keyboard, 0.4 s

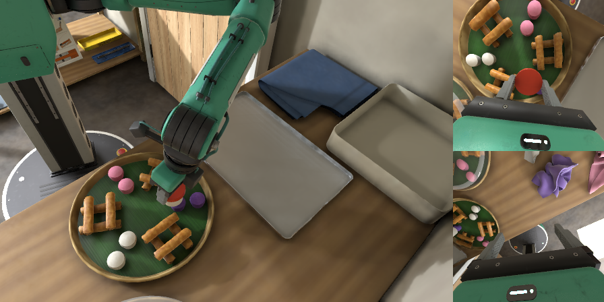R -444 423 164, 0 100 0, -92 0 -38, 110. L -76 598 353, -21 98 8, 55 5 83, 57. Base. Camera 1475, 5 79 61, 100 -6 0

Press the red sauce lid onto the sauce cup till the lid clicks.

L> a55 f15 s9 x10
